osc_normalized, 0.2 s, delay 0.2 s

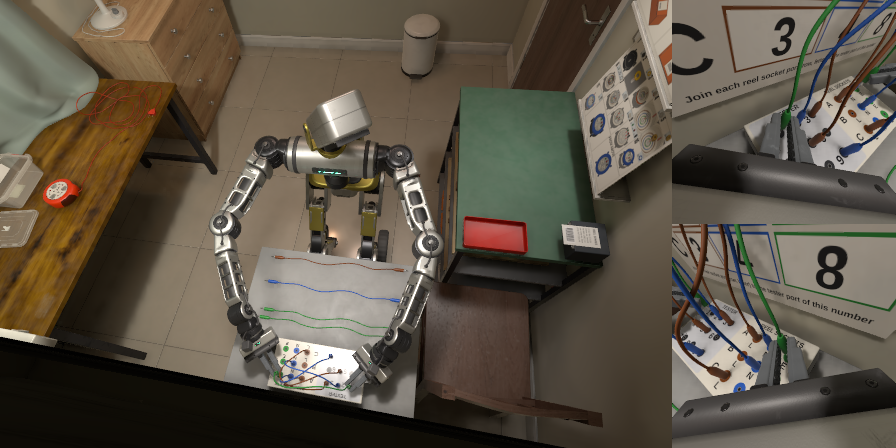R 725 -87 86, 64 56 -53, 66 -75 0, 10. L 731 149 84, 62 -58 -53, -68 -73 0, 11. Base. Camera 797 219 1265, -44 -15 -88, -16 98 -9

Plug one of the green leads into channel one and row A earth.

[0.000, 0.000, 0.000, 0.000, 0.000, 0.000, 1.00, 0.000, 0.000, 0.000, 0.000, 0.000, 0.000, 1.00, 0.000, 0.000, 0.000]
